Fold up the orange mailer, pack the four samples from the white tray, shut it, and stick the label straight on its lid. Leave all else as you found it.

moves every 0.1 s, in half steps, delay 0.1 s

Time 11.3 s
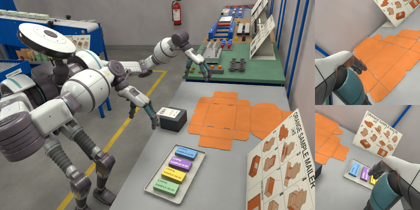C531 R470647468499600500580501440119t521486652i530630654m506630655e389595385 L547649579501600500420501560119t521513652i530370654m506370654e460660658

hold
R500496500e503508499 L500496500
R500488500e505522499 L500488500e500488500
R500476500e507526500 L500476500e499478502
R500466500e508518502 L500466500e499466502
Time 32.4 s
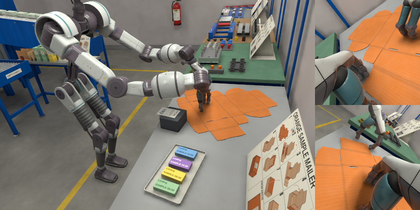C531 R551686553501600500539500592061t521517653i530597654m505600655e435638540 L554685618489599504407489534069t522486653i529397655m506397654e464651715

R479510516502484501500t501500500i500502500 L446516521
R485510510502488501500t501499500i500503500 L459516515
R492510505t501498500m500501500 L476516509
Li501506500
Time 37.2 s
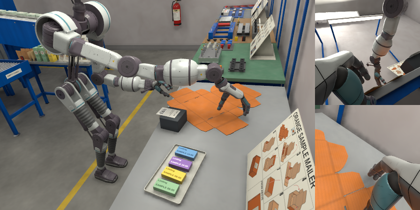C531 R587680523494600503594506466117t521489653i530627654m505627655e453612548 L502689614560534428478594526045t522475653i530409654m506409654e362684699

hold
hold
R500500500 L501502503
L500502504
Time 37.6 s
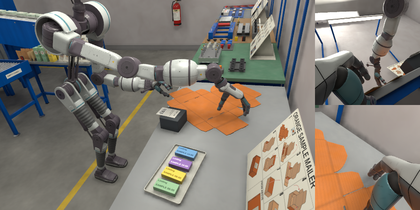C531 R587680522494600502594506466117t521489653i530627654m505627655e453613547 L502689614560534428478594527045t522475653i530409654m506409654e362684699

hold
hold
R500508500 L509500489e516502512
R501514503500498500500 L515500479t500496500i500504500m500504500e529504517
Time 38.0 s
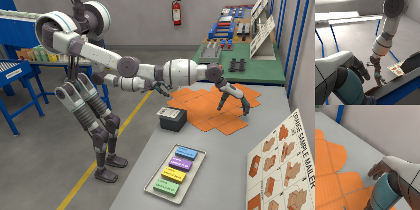C531 R587680522495600502594506466117t521489653i530627654m505627655e453613547 L502689614560534428478594526045t522475653i530409654m506409654e363684700

R501516503 L518502473t500495500m500505500e527504505
R499512502 L518502473i500504500m500505500e522504490
R498512499 L512500479t500496500i500504500m500505500e516504489
R498516499 L506500490i500504500m500505500
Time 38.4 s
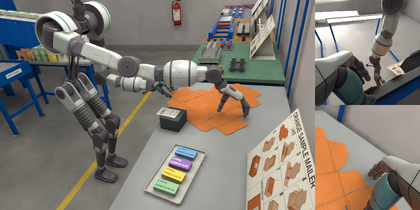C531 R587683523494600502594506467117t521489653i530627654m505627655e453613548 L506689609560534427478594526036t522470653i530414654m506414654e368685699

R500514500 L506502494t500497500i500504500m500505500
R501510503 L506502494t500497500i500504500m500505500
R497508501 L505500496t500496500i500504500m500505500
R497504498 L501498498502500501500t499496500i500504500m500505500
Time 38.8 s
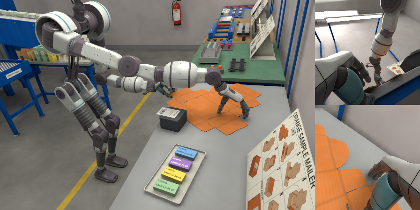C531 R587686523494600502594506467117t521489653i530627654m505627655e453613549 L507690607560534428478594526026t522467653i530419654m506421654e369685698

R496502495502500501500 Lt499496500i500505500m500505500
R495502497 L499498502t500496500i500505500m500505500
R495502497 L499498502502500501500t500496500i500505500m500505500
R495502497499500502500 L500498500t500496500i500505500m500505500
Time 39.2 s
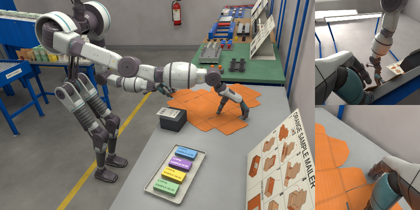C531 R586686522494600503594506467117t521489653i530627654m505627655e453614548 L507689607560535428478594527015t521462653i530425655m506427654e369685700

R497502498 Lt500496500i500505500m500505500
L501498498t500496500i500505500m500505500
L500498500t500495500i500505500m500504500
L500498500t500495500i500505500m500503500
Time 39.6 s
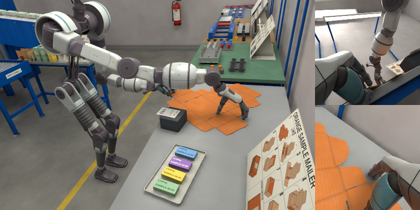C531 R585686522494600502594507467118t521489653i530627654m506627654e452614548 L507689607560536428478593528005t522457653i530431655m506433655e370685700

Lt501492497i500505498m500503498
Lt502483494i500510495m500506496
Rm501500500 Lt503476490i499514493m501509495
hold
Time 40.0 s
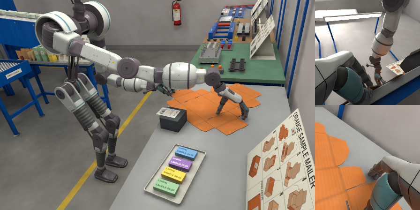C531 R585686522494600502594507467118t521489653i530627654m506627654e452614548 L507688607560536428478593528000t522454653i530435654m506434654e370685700

Lm501510495
L498500499t502478492
hold
Rm499500500
hold
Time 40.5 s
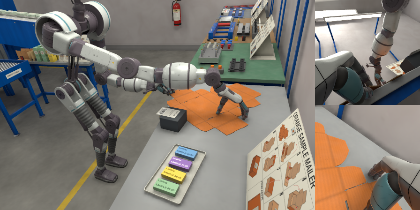C531 R585686522494600502594507467118t521489653i530627654m506627654e452614548 L507688607560535428478593528000t521453652i529435653m507434654e369685700

hold
R498502496 L506494501502502501500
R497500493 L513486505502504501500
R496500491 L521468512505506503500
R495500492501500503500 L528452519509508505500e566486593
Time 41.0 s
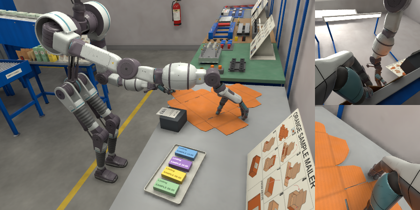C531 R585686521494600502594507467118t521489653i530627654m506627654e452615547 L509685608557537427478593530000t521453652i529435653m507434654e374685706

R493498496502500504500 L535442530510512506500e590472619
R492496502502500504500 L538442539510514506500e599460626
R488494512503500507500m500499501 L539442549509514505500e598450621
R485494521504500509500 L539448556510514503500
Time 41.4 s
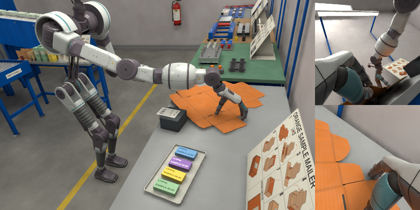C531 R583685521491599504594510467118t521489653i530627654m505628654e451616546 L517673616549545425477589539000t521453652i529435653m507434654e394677731

R485492526503500511500 L540452558508514502500
R486494527503500511500 L536462556508514502500
R492496518m500500499 L522478537
L509492512
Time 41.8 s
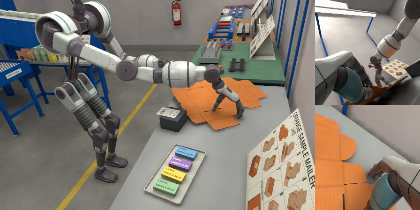C531 R580684526484599505593516467117t521489653i530627654m506627655e451617547 L524665627542550424480587546000t521453652i529435653m507434654e407667746

hold
hold
L500500500
hold
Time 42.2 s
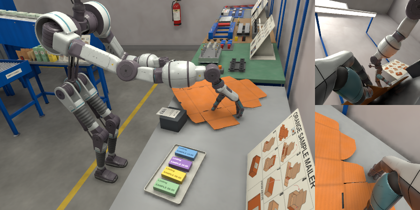C531 R579684526484599506593517467117t521489653i530627654m506627654e451617547 L524665626542550424480587546000t521453652i529435653m507434654e407667746

hold
L499502502
hold
L500500500
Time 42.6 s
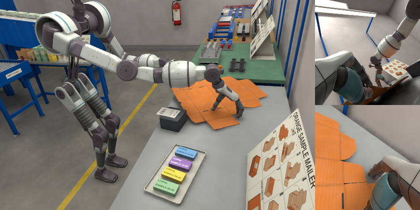C531 R580684526484599506593517467117t521489653i530627654m506627654e451617547 L524665627542550424480587546000t521453652i529435653m507434654e407667745

hold
hold
R497498505 L514486511503502502500e528478524
R494496510501500503500 L529472522506506501500e552458542
R489496514502500508500 L540458535508512502500e568444550
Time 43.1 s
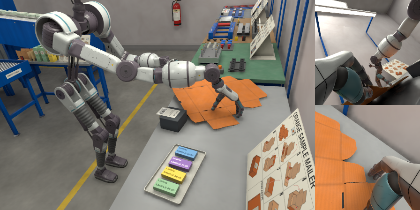C531 R579683527483598506593518467117t521489653i530627654m506627654e450618547 L527662629540552424481586548000t521453652i529435653m507434654e412663750

R482494519505500512500 L547456546510516503500e571440545
R470494519506500513500 L554464558508520502500e570448530
R459494518506500513500 L558476562506524501500
R445496518505500512500 L555490568504528500500
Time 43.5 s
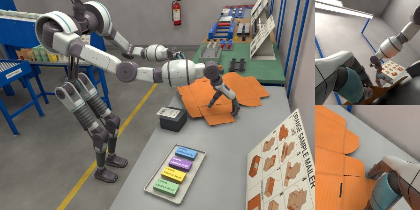C531 R572682532475596509591526468117t521489653i530627654m506627654e448621546 L537655640528556422487583555000t521453652i528435654m507434654e427653756

R436494522503500511500 L551496570502528501500
R433498527502500508500 L540502566500524500500e552476491
R442498531503500507500 L527500556500520500500e541476497
R463498520m500500501 L513500533
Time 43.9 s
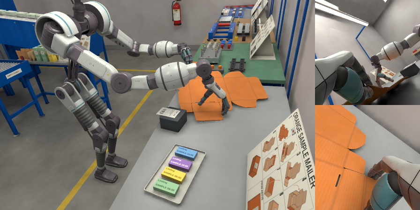C531 R559681537471595510590531468118t521489653i530627654m506627654e438635543 L545654654513556418498583556000t521453652i528435654m507435654e438648754

R487500506 L505502512
hold
hold
Li501513495m500511495
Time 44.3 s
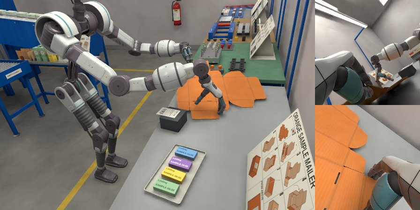C531 R557681538470595511589532468117t521489653i530627654m506627655e437636543 L546654656512556418498582557000t521453652i528435653m507434654e439648754

hold
L499500497
hold
Rm501500499
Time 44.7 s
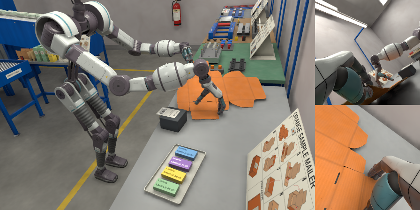C531 R557681538470595511589532468118t521489653i530627654m506627655e437636543 L546654655512556418498582557000t522453652i531435654m506435655e439648754

hold
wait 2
R502502504m499500500 L501500505500502500500
R500506507 L502500513500504500500
R482506515 L498500522500506500500
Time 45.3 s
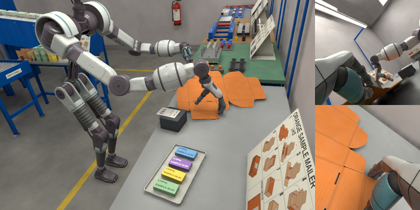C531 R557681539469595511589533468118t521489653i530627654m506627654e438636544 L546654657511556418499582557000t522453652i531435654m506435655e439647754

R457502521m500500501 L494500529500508500500
R436500525e447552480 L489500535499510502500
R422500526e435544452 L483502536499512502500
R411500524e428530429 L477506535500512500500
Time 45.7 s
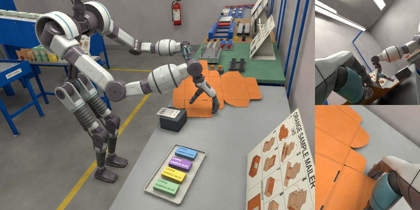C531 R545682544470595510589531468118t521489653i530627654m506628655e427646539 L543654664505556417503583556000t522453652i531435654m506435655e440646755

R406502521m500499500e426530440 L472510532500512500500
R406502521e429538463 L469512528499514502500
R407504519e433540476 L470516524498514503500
R415502515m500498500 L474520520496512502500
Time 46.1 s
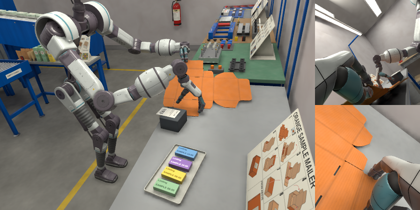C531 R525682549471595510590531468118t521489653i530627654m506628654e410654529 L537657670497555416507584554000t522453652i531435654m506435655e438645758

R425502509 L479522516496512502500
R439502505 L484520511496510502500
R452502502 L489518507497508501500t502479492i499512495m501511493
R468502499 L493516503499506502500e507498497
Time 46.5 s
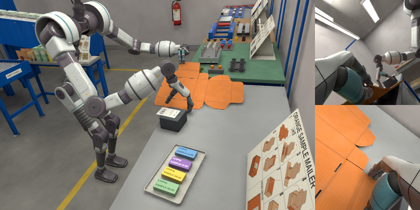C531 R512682551471595511590531468117t521489653i530627654m506626654e400659526 L533661673491552415511585551000t522453652i531435654m506435654e438646756

R481502500 L499510502499504502500
R492502502
Rm500500501
hold
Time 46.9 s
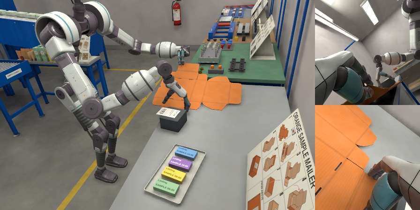C531 R510682551470595511589532468118t521489653i530627654m506628654e398660526 L532662673489551415511586550000t522453652i531435654m507435654e439646756

hold
R493504500t500505501i500495501 L497500498
R487504499t500509501i500492501m500501500 L495500497500502500500
R485504498t500511500i500490500 L493500496500504500500
R485504498t500510500i500490500 L494500494500504500500
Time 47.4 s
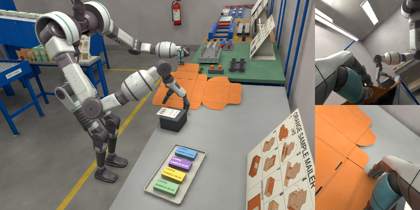C531 R508681551470595511590531468108t521496654i529620655m506630654e396660525 L531662673488551415512586550000t522453652i531435654m507435654e439646756

R491496499t500509499i500491499m500499500
R498484503t500509500i500491500
R509456520501492498500t500505500i500490500
R520436540501482494500t500506500i500495500
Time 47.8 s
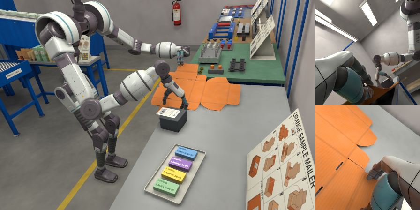C531 R507679551470595511589532469090t521508653i529608655m506629654e397660525 L531662672487551415512586550000t522453652i531435654m507435654e439646755

R519446570500470488500i500496500
R514472594500460484500
R511484607501454482500t500501500m500498500
R509482606504454481500t500509500i500493500m500494501
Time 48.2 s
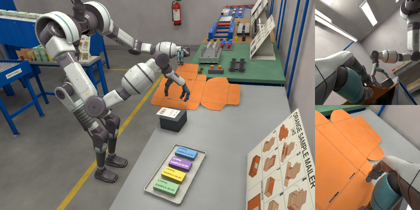C531 R511670567477597504597523492083t521513653i529602655m506629654e402659529 L531662672487551415512586550000t522453652i531435654m507435654e439646755

R509484606504454481500t500501500i501500500m500497500
R508484607504452481500m500495500
R511484607502452480500m500494500
R511492599504456481500m500491500
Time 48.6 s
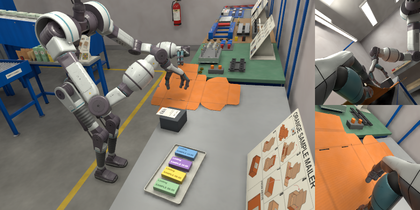C531 R513666590490600500596509527077t521515653i530601655m506623654e406660533 L531662672487551415512586550000t522453652i531435654m507435654e439646755

R508524581505464484500m500490500
R504552556504474489500m500489500
R502544529m500489500
R502516508502496497500t500501500i500499500m499500500
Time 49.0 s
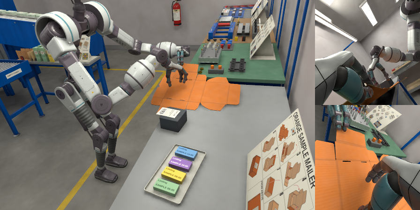C531 R515672606500600500587500549072t521514653i530602655m506610655e405662537 L531662672487551415512586550000t522453652i531435654m507435654e439646755

Rt501511500i499493500m500499500
Rt500499500i499500500m500498500
Rt500497500m500495500
Ri500504500m500495500
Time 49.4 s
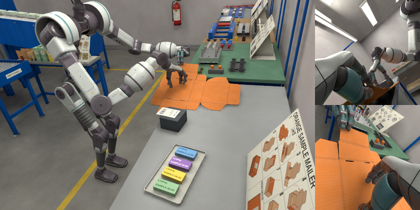C531 R516672606501600500587499550065t522517653i529599655m506607655e404662537 L531662672487551415512586550000t522453652i531435654m507435654e439646755

R500508500
R502522501m500498500 L500502500
R502534501499500502500 L499506497505500499500
R500536500 L499512495508500498500
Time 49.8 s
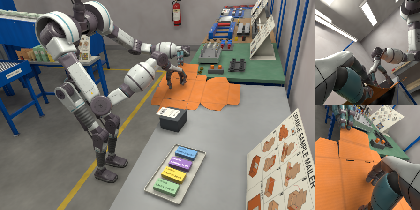C531 R516675606501600500587499550068t521514653i529602655m506603655e403663538 L531663672487552415512586550000t522453652i531435654m507435654e439646756

R500534500 L498516492509500496500
R500536500 L496520491510498494500
R500536500 L494520490512498495500
R498534499 L493518491511498497500
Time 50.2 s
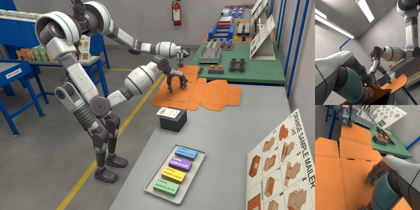C531 R516683606500600500587500550068t521514653i530602655m506603655e401665538 L530667671489558419515581557000t522453652i531435654m507435654e438645757

R500528500i501500500 L497512493508500498500
R500522500 L499506497
R500518500 L503502499
L503504499502498501500t503479492i498511495m500513493
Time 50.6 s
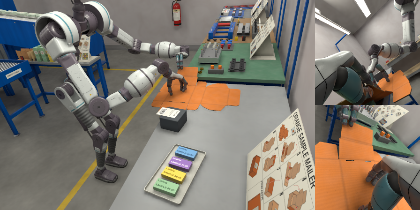C531 R516686606500600500587500550068t521514653i530602655m506602655e400665539 L529669669490562422516578560000t522453652i531435654m507434654e438645757

R498518499
Ri499500500
L503500499
L503500499500500500500t502489497i500506498m501506497
R499518497 Lt501500500i501500500m501500500
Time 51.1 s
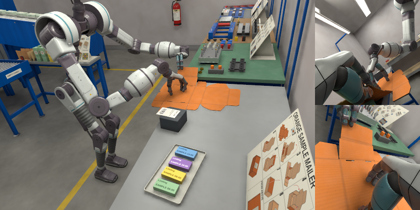C531 R516686606500600500587500550068t521514653i530602655m506602654e400666539 L529669670491562422516578561000t521454653i530435654m506434654e438645757

Lt500501500i500499500m500499500
hold
Lt500500499i500499500m500499500
Li500499500m500499500
Ri500499500 Lt500504500i500495500m500495500
Rt501500501 Lt500509501i500489501m500489500
Ri501499500 Lt500514501i500486501m500487500
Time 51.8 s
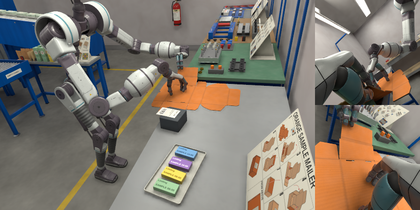C531 R516686606500600500587500550068t521514653i530602655m506602654e400665539 L529669669491563423516578561012t521460653i530429654m505427654e438645757

Lt500517500i500486500m500487500
Rt501500500 Lt500515499i500488500m500489500
Lt500510500i500488500m500489500
Lt500507500i500489500m500489500
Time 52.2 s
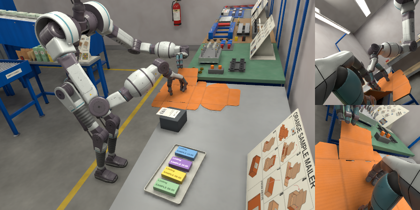C531 R516686606500600500587500550068t521514653i530602655m506602654e400665539 L529669669491563422516578561046t521478653i530411655m505411654e438645757

Lt500503501
Ri500499500 Lt500501500
Lt500499500
Rt501500500
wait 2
L503502499
hold
Ri499499500 L502504501
hold
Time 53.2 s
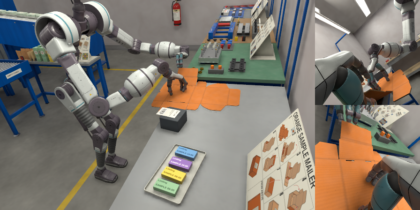C531 R516686606500600500587500550068t521514653i530602655m506602654e400666539 L529669669491563422516578561056t521481653i530404654m505404654e438645757

hold
L503490518504500505500
R500518500500500500500 L504466549512500512500e506454541
R499518502498498492500 L508450561522502522500
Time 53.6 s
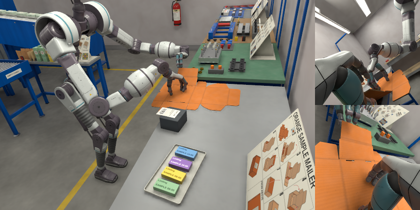C531 R516686606500600500586500550068t521513653i530602655m506602654e400665539 L530668672489564424514577563056t521480653i530404654m505404654e438641761

R495518501495500481500 L516454544531504534500
R492518502490500473500 L522462522537504540500
R491518499490500471500i501501500 L528466512540502542500
R493518500491500469500t502502501 L533470508540498542500
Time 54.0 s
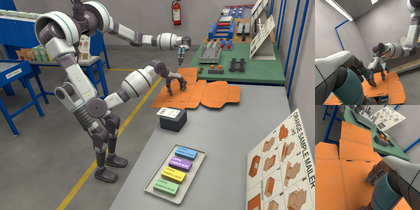C531 R515686607514599495585490551069t521513653i529601654m506602654e393668538 L532658682470575441498561579056t521480653i530404654m505404654e448627765

R493520500492500467500 L539476500539496540500
R493522500489500468500 L548484489539490540500e564464471
R496522500489500468500i500501500 L556494475539484540500e563470461
R497522501491500469500t501502500 L564502466539480537500e562480451
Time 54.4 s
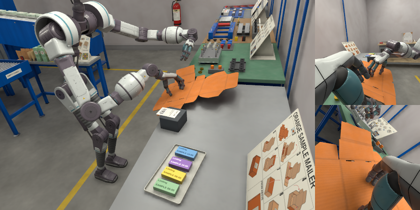C531 R514686607536592487582476552069t522513654i530602654m506602654e382673538 L539654682448576461478532592056t521480653i530404654m505404654e462620758

R498524499491498469500 L570510456535476535500e561484443
R498524499489498468500t501503500 L573516448536472533500e560486438
R499524497490500466500m500501501 L571520442537470531500e559484432
R502524497490500466500i501501501 L567526435537470531500
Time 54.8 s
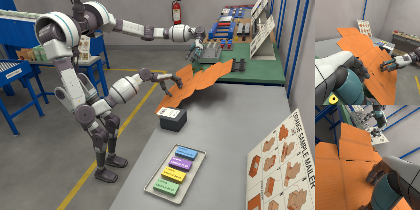C531 R512686608555581480575462555069t522512653i530602654m506602654e370678542 L553655673434569470457498590056t521480653i530404654m505404654e476617744

R505524496489498468500 L560534426535470530500
R506524494491498476500t501504500 L545532436529478522500
R510522494i500502500 L522520467515490509500
R513520494499500495500 L508508491
